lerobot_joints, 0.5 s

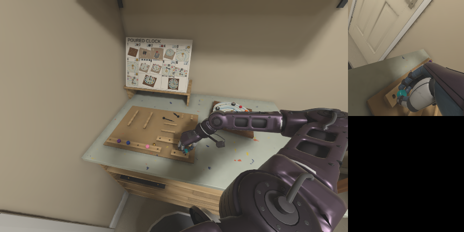R joints 89 97 -110 131 105 -40 -45, 315 -247 56, 3 7 -100, 44 90 7, 9, tips 12 28 104, 20 48 106, 5 51 105, -8 35 48, -18 35 43. Torso joints 604. Base. Head -34 44. Camera 119 -49 530, 60 -40 -69, -56 -83 0
{"j1.pos": 88.7, "j2.pos": 96.7, "j3.pos": -109.8, "j4.pos": 130.6, "j5.pos": 104.9, "j6.pos": -40.3, "j7.pos": -44.9, "grip.pos": 12, "thumb_x.pos": 12.0, "thumb_y.pos": 27.6, "thumb_z.pos": 104.2, "index_x.pos": 20.1, "index_y.pos": 48.3, "index_z.pos": 105.7, "middle_x.pos": 5.2, "middle_y.pos": 50.7, "middle_z.pos": 105.2, "ring_x.pos": -8.0, "ring_y.pos": 34.7, "ring_z.pos": 48.1, "little_x.pos": -18.1, "little_y.pos": 35.1, "little_z.pos": 42.9, "t1.pos": 603.8, "forward.pos": 0.0, "left.pos": 0.0, "turn_left.pos": 0.0, "pan.pos": -33.9, "tilt.pos": 43.6}

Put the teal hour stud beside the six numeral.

{"j1.pos": 96.2, "j2.pos": 105.3, "j3.pos": -106.7, "j4.pos": 116.5, "j5.pos": 117.2, "j6.pos": -53.1, "j7.pos": -55.6, "grip.pos": 0, "thumb_x.pos": 14.7, "thumb_y.pos": 45.3, "thumb_z.pos": 97.6, "index_x.pos": 18.1, "index_y.pos": 39.4, "index_z.pos": 101.7, "middle_x.pos": 4.9, "middle_y.pos": 42.5, "middle_z.pos": 101.7, "ring_x.pos": -9.0, "ring_y.pos": 35.7, "ring_z.pos": 47.1, "little_x.pos": -17.8, "little_y.pos": 35.3, "little_z.pos": 42.7, "t1.pos": 603.0, "forward.pos": 0.0, "left.pos": -0.1, "turn_left.pos": 0.0, "pan.pos": -33.8, "tilt.pos": 43.6}
